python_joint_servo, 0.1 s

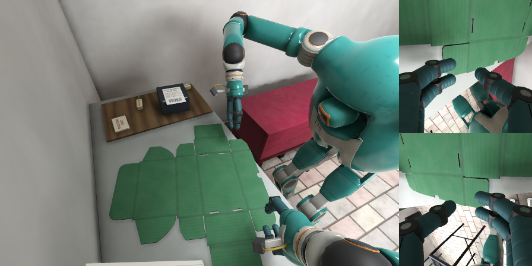R joints 91 86 -60 125 -76 52 -14, 458 -131 76, 17 57 -81, -25 -77 -59, 24, tips 0 -21 146, 12 20 147, -12 20 147. L joints 87 65 -46 81 -64 89 -70, 546 184 71, -17 -57 -81, -22 -78 59, 24, tips 0 21 145, 12 -20 146, -12 -20 146. Torso joints 395. Base. Camera 768 291 530, -27 -66 -70, -92 38 0
right.servo_j([1.588, 1.508, -1.050, 2.187, -1.322, 0.911, -0.238])
right.gripper.move(0.024)
right.move_thumb(0.000, -0.021, 0.146)
right.move_index(0.012, 0.020, 0.147)
right.move_middle(-0.012, 0.020, 0.147)
left.servo_j([1.519, 1.139, -0.802, 1.407, -1.117, 1.561, -1.227])
left.gripper.move(0.024)
left.move_thumb(0.000, 0.021, 0.145)
left.move_index(0.012, -0.020, 0.146)
left.move_middle(-0.012, -0.020, 0.146)
torso.move(0.395)
base.move(0.000, 0.000, 0.000)

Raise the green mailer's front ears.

right.servo_j([1.602, 1.506, -1.064, 2.187, -1.315, 0.908, -0.258])
left.servo_j([1.521, 1.140, -0.801, 1.408, -1.116, 1.561, -1.225])
left.move_index(0.012, -0.020, 0.147)
left.move_middle(-0.012, -0.020, 0.147)
